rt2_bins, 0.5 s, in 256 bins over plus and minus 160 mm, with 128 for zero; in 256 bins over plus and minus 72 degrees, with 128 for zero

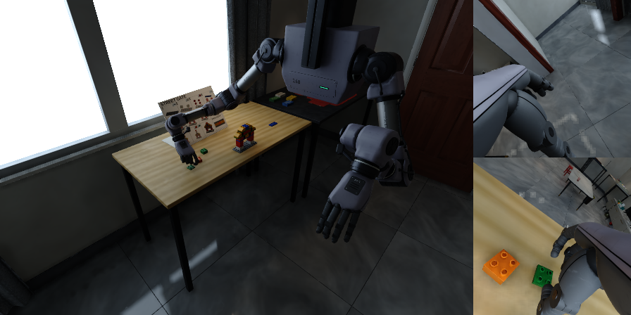R 378 -473 28, 0 0 -100, 6 100 0, 27, tips 15 17 108, 23 75 109, 5 44 74, -11 40 67, -27 38 59. L 460 340 288, 0 0 -100, -100 0 0, 96, tips 15 12 123, 26 -105 124, 5 -106 125, -16 -106 122, -40 -102 103. Base. Camera 960 493 789, -58 -60 -55, -72 70 -1

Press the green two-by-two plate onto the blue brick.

0 128 129 106 129 128 127 183 129 130 128 128 127 128 128 128 128 128 128 128 128 128 128 128 128 128 128 128 128 0 128 128 128 128 128 128 128 128 128 128 128 128 128 128 128 128 128 128
